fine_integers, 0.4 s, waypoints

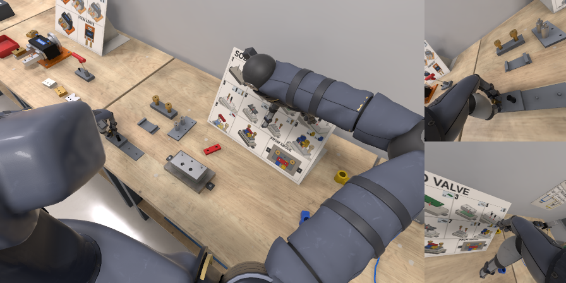R 543 -255 252, 0 0 -100, 50 -87 0, 96, tips 15 -12 123, 21 106 124, 4 106 125, -13 107 122, -28 104 102. L 546 347 33, 0 0 -100, -100 7 0, 4, tips 16 -36 124, 23 -53 125, 6 -56 125, -10 -40 62, -21 -39 56. Base. Camera 22 -191 799, 59 16 -79, 23 -97 -3
54259,-25526,25190,-30336,-8117,-47,9600,1496,-1196,12309,2110,10564,12424,397,10618,12530,-1253,10668,12163,-2814,10436,10223,54648,34695,3334,-21407,22983,-20,391,1552,-3569,12432,2347,-5286,12522,612,-5634,12501,-957,-4000,6160,-2079,-3907,5602,0,0,0

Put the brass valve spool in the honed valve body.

54266,-25530,25182,-30336,-8117,-46,9600,1493,-1192,12310,2113,10562,12425,394,10616,12531,-1256,10666,12164,-2816,10434,10224,54673,34699,4424,-21407,22982,-21,0,1606,-4102,12309,2272,-5017,12432,590,-5325,12371,-964,-4007,6036,-2082,-3956,5469,1,0,3
